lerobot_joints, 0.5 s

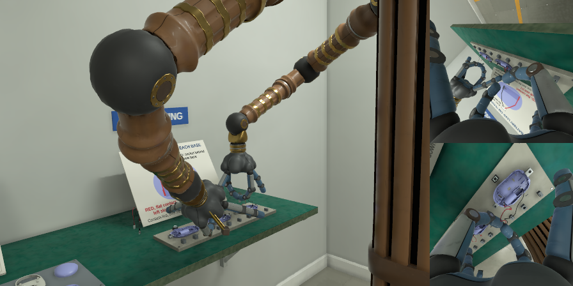R joints 26 71 -122 100 63 -64 -92, 532 -26 927, 0 0 -100, -100 2 0, 0, tips 0 -10 164, 132 0 168, 0 10 164, -132 0 168. L joints 94 63 -146 113 101 -8 -71, 440 181 948, 44 -71 -55, -29 46 -84, 12, tips 0 16 163, 146 0 158, 0 -16 163, -146 0 158. Torso joints 598. Base. Camera -320 846 1302, 74 -66 -13, -67 -74 -4
{"right_j1.pos": 25.7, "right_j2.pos": 70.7, "right_j3.pos": -121.9, "right_j4.pos": 100.1, "right_j5.pos": 62.6, "right_j6.pos": -64.3, "right_j7.pos": -92.4, "right_grip.pos": 0, "right_thumb_x.pos": 0.0, "right_thumb_y.pos": -9.6, "right_thumb_z.pos": 164.1, "right_index_x.pos": 132.0, "right_index_y.pos": 0.0, "right_index_z.pos": 168.2, "right_middle_x.pos": -0.2, "right_middle_y.pos": 10.3, "right_middle_z.pos": 164.2, "right_ring_x.pos": -132.0, "right_ring_y.pos": -0.2, "right_ring_z.pos": 168.5, "left_j1.pos": 94.3, "left_j2.pos": 62.8, "left_j3.pos": -146.4, "left_j4.pos": 113.0, "left_j5.pos": 100.8, "left_j6.pos": -7.6, "left_j7.pos": -70.6, "left_grip.pos": 6, "left_thumb_x.pos": 0.0, "left_thumb_y.pos": 15.9, "left_thumb_z.pos": 163.1, "left_index_x.pos": 145.9, "left_index_y.pos": -0.2, "left_index_z.pos": 157.6, "left_middle_x.pos": 0.2, "left_middle_y.pos": -16.2, "left_middle_z.pos": 162.7, "left_ring_x.pos": -146.0, "left_ring_y.pos": 0.0, "left_ring_z.pos": 157.7, "t1.pos": 598.4, "forward.pos": 0.0, "left.pos": 0.0, "turn_left.pos": 0.0}

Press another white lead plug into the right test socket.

{"right_j1.pos": 28.3, "right_j2.pos": 65.2, "right_j3.pos": -115.3, "right_j4.pos": 95.4, "right_j5.pos": 60.7, "right_j6.pos": -69.9, "right_j7.pos": -64.1, "right_grip.pos": 0, "right_thumb_x.pos": 0.0, "right_thumb_y.pos": -6.6, "right_thumb_z.pos": 161.0, "right_index_x.pos": 131.6, "right_index_y.pos": -0.1, "right_index_z.pos": 168.4, "right_middle_x.pos": 0.6, "right_middle_y.pos": 4.4, "right_middle_z.pos": 160.2, "right_ring_x.pos": -131.7, "right_ring_y.pos": -0.2, "right_ring_z.pos": 168.7, "left_j1.pos": 94.4, "left_j2.pos": 62.7, "left_j3.pos": -146.4, "left_j4.pos": 113.0, "left_j5.pos": 100.7, "left_j6.pos": -7.8, "left_j7.pos": -70.5, "left_grip.pos": 6, "left_thumb_x.pos": 0.0, "left_thumb_y.pos": 15.8, "left_thumb_z.pos": 163.1, "left_index_x.pos": 146.0, "left_index_y.pos": -0.2, "left_index_z.pos": 158.1, "left_middle_x.pos": 0.2, "left_middle_y.pos": -16.1, "left_middle_z.pos": 162.8, "left_ring_x.pos": -146.1, "left_ring_y.pos": 0.0, "left_ring_z.pos": 157.8, "t1.pos": 598.4, "forward.pos": 0.1, "left.pos": 0.0, "turn_left.pos": 0.0}
